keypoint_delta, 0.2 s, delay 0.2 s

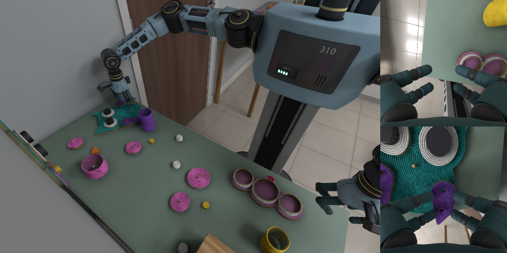R -319 587 736, 0 100 0, -62 0 79, 28, tips 19 -22 109, 19 22 109, -19 19 109, -19 -20 109. L 378 516 194, 0 100 0, -92 0 40, 35, tips 18 26 110, 19 -26 110, -19 -25 110, -19 26 110. Base. Camera 618, 0 72 70, 100 1 0

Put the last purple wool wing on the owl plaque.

R500512500497500504502500497t500502499i500498499m500494496r500506496 L500500500504500498496500502t500500500i500499500m500500500r500500500 B500500500
